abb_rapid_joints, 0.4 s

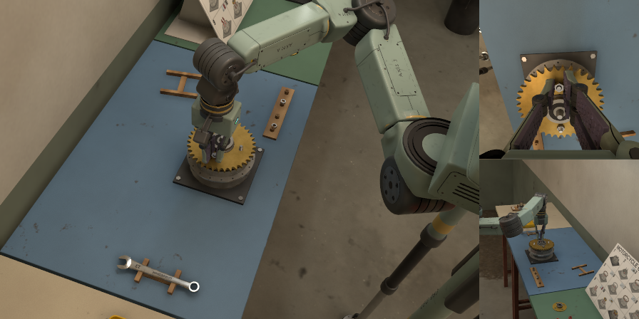R joints 55 107 -77 120 -69 92 -30, 620 54 109, -1 0 -100, 99 11 -1, 12. Torso joints 619. Base. Camera 337 621 903, 23 -57 -79, -89 -46 8
MoveAbsJ [55.5,107.0,-77.5,119.7,-68.7,92.2,-29.7], vmax, fine, tool0;
g_MoveTo 12.2;
Set_torso [618.5];
Set_base [0.0,0.0,0.0];

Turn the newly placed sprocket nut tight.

MoveAbsJ [54.8,103.1,-75.1,120.4,-71.1,95.9,-57.1], vmax, fine, tool0;
g_MoveTo 27.2;
Set_base [0.1,0.1,0.0];
